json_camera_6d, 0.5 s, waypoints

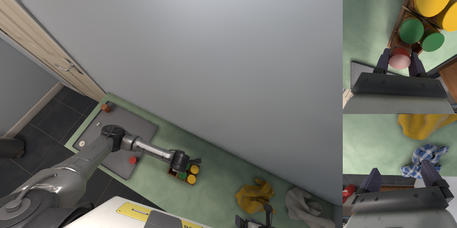R 357 507 569, 0 36 93, 97 24 -9, 94. L 37 274 710, 0 36 93, -14 92 -36, 46. Base. Head 15 69. Camera 884, 0 -36 -93
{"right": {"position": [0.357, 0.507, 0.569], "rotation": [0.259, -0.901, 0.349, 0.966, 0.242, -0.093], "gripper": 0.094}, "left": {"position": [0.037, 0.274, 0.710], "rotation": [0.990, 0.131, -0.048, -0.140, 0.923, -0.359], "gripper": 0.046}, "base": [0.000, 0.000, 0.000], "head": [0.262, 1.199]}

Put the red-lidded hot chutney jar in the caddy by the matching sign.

{"right": {"position": [0.358, 0.507, 0.569], "rotation": [0.259, -0.901, 0.348, 0.966, 0.242, -0.093], "gripper": 0.094}, "left": {"position": [0.037, 0.279, 0.722], "rotation": [0.990, 0.131, -0.049, -0.140, 0.923, -0.359], "gripper": 0.036}, "base": [0.000, 0.000, 0.000], "head": [0.263, 1.199]}
